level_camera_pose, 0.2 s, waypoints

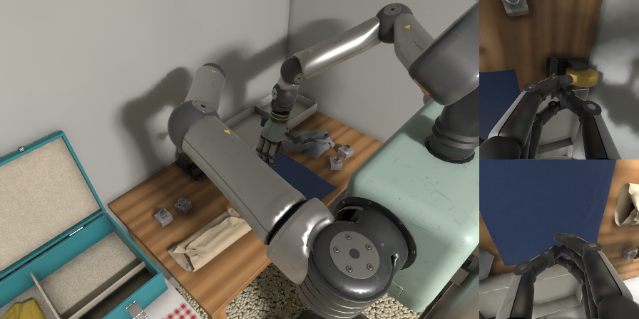R 79 793 830, -17 97 -17, -64 -24 -73, 0, tips 0 -6 144, 23 2 146, 0 8 148, -23 2 146. L -151 755 841, -18 97 18, -67 -26 69, 0, tips 0 0 143, 23 11 140, 0 -13 150, -23 11 141. Base. Camera 886, -2 69 72, 100 3 0
R520698458483597483436476427000t500500500i500500500m500500500r500500500 L462689460482597518433474569000t500500500i500500500m500500500r500500500 B500500500

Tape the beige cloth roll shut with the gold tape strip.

R520698458482597482437475427000t500502500i500501500m500495498 L461689462485598515431479570001t500480486m500526489r500500499
